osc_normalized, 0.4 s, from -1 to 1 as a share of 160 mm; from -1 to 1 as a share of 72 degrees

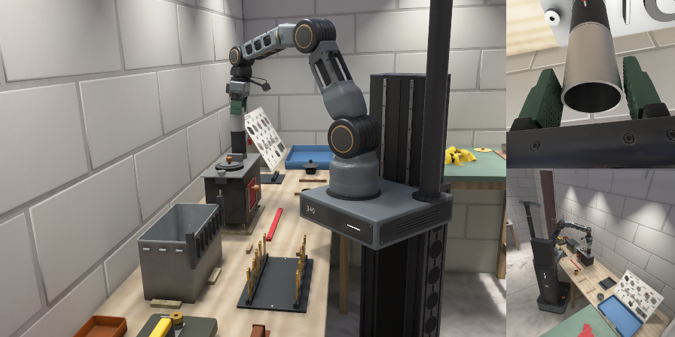R 143 -493 390, 9 -9 -99, 71 71 0, 60. Base. Camera 953 880 594, -51 -82 -26, -84 54 -4

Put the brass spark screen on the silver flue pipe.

[0.001, 0.003, 0.023, 0.000, 0.000, 0.000, -0.50, 0.000, 0.000, 0.000]
